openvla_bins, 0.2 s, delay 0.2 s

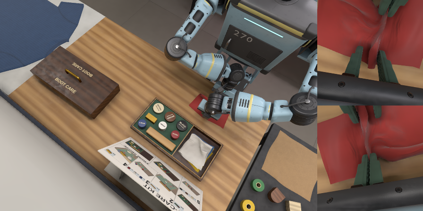R 305 -9 1074, -29 70 65, -83 -52 19, 2. L 252 46 1041, 6 26 96, 83 52 -19, 28. Base. Camera 969, 6 -42 -91

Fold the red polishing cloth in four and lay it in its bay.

128 128 128 128 128 128 0 128 127 128 128 128 128 74 128 128 128
